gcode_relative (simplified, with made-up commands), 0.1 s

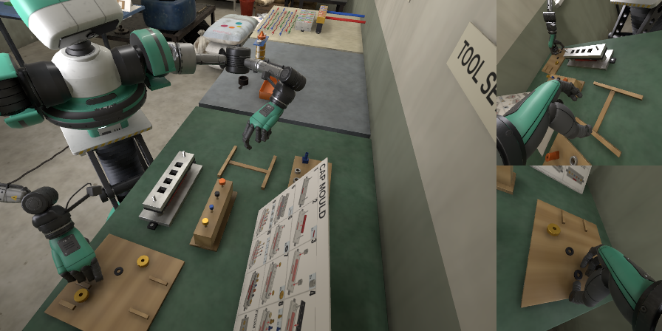R 499 -202 10, 1 0 -100, 100 8 1, 18, tips 17 24 106, 17 70 107, 6 44 74, -9 40 65, -21 39 59. L 436 366 135, -1 0 -100, 0 100 0, 63, tips 15 -8 125, 23 -85 126, 6 -86 126, -10 -40 66, -21 -39 59. Base. Camera 968 -104 702, -56 46 -70, 60 80 4

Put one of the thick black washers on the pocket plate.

T1 G91 G1 X-0.1 Y-0.2 Z-1.6 A0.0 B0.0 C0.0 S18.5
T2 G91 G1 X0.0 Y0.0 Z0.0 A0.0 B0.0 C0.0 S62.6
